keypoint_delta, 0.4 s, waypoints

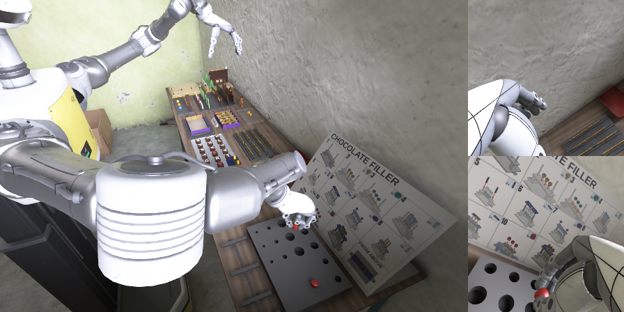R 155 568 419, 1 100 0, 100 -1 8, 9, tips 16 38 134, 26 63 136, 6 63 135, -11 45 61. L -46 225 988, 0 100 0, -94 0 -33, 104, tips 9 10 133, 25 -112 135, 6 -113 135, -11 -113 131. Base. Camera 697, -2 60 80, 100 4 0

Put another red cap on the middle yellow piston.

R444460579508500499490500500t501516494i498490496m500492497r499501499 L500500501500500499500500499 B500500500
